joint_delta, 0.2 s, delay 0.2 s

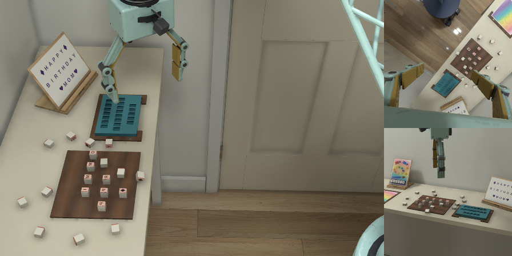R joints 46 37 111 0 32 13, 524 -516 252, 0 0 -100, 86 51 0, 153. Torso joints 244. Base. Camera 406 424 1035, 1 -71 -70, -100 -2 1

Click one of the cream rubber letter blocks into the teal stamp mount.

R453550544503405672435 B500500500
